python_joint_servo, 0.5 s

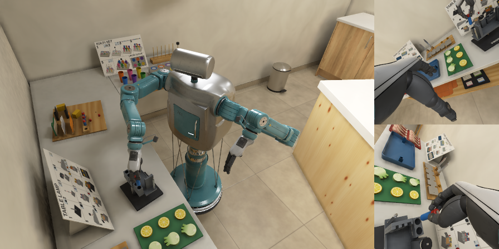R joints 107 -3 -94 60 79 -57 35, 607 110 222, 2 2 -100, 83 55 3, 8, tips 15 34 124, 24 53 125, 6 60 125. L joints 133 109 -81 136 95 -94 27, 310 420 302, 0 0 -100, -100 0 0, 96, tips 15 12 123, 21 -106 124, 4 -106 125. Torso joints 283. Base. Camera 992 698 1129, -59 -47 -66, -65 76 3
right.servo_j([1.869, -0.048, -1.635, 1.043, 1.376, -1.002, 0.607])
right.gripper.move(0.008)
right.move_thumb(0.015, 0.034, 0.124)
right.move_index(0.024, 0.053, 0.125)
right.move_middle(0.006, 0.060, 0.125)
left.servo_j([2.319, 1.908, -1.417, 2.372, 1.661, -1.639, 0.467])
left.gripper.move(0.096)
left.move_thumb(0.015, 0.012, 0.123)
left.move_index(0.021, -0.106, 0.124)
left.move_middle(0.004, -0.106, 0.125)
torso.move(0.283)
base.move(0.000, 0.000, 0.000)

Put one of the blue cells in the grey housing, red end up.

right.servo_j([1.819, -0.041, -1.645, 1.058, 1.320, -0.971, 0.633])
right.gripper.move(0.000)
right.move_thumb(0.014, 0.039, 0.123)
right.move_index(0.023, 0.053, 0.125)
right.move_middle(0.006, 0.054, 0.122)
left.servo_j([2.316, 1.912, -1.423, 2.374, 1.656, -1.632, 0.466])
torso.move(0.284)
base.move(0.000, 0.000, 0.001)
